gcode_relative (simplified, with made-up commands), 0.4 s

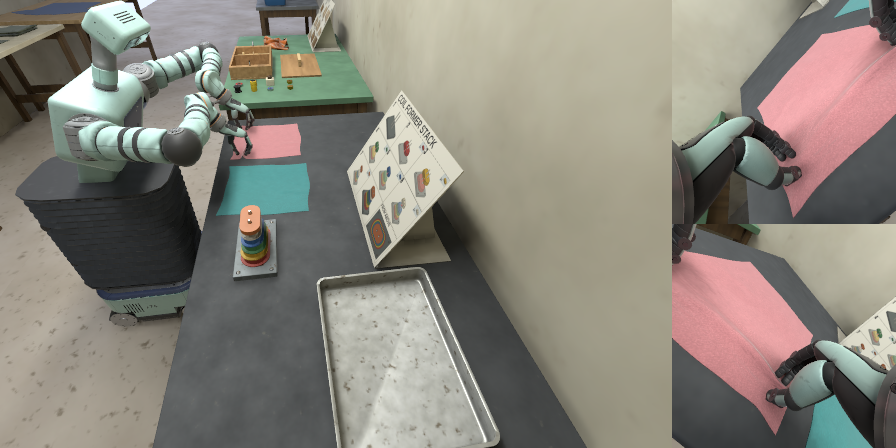R 508 -62 813, 0 0 -100, 100 1 0, 17, tips 13 26 105, 18 56 106, 3 54 106. L 506 137 813, 0 0 -100, -100 -1 0, 14, tips 12 -25 104, 18 -48 106, 3 -55 105. Base. Camera 692 -1129 1403, 11 73 -67, 99 -15 0

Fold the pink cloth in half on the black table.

T1 G91 G1 X0.0 Y0.0 Z0.0 A0.0 B0.0 C0.0 S8.1
T1 M100 (thumb) 0.3 4.6 -1.8
T1 M100 (index) 0.0 -4.2 -0.9
T1 M100 (middle) 0.0 -2.1 -0.4
T2 G91 G1 X0.0 Y0.0 Z0.0 A0.0 B0.0 C0.0 S4.9
T2 M100 (thumb) 0.1 -4.2 0.6
T2 M100 (middle) -0.1 2.8 -0.4
